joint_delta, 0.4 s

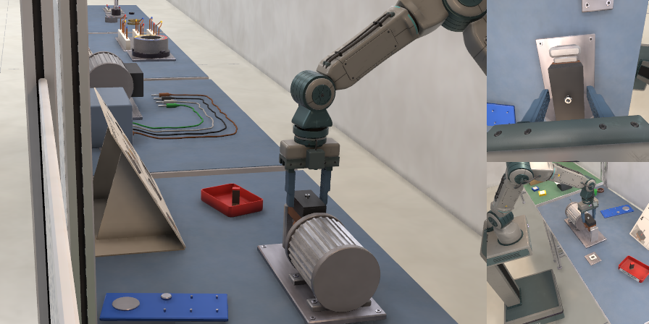R joints 47 38 51 102 -35 57 -83, 555 -91 997, 0 1 -100, -98 -19 0, 60. Torso joints 551. Base. Camera 809 1425 1570, -8 -95 -31, -100 7 3

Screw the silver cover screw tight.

R512493520492504520499500 B500500500
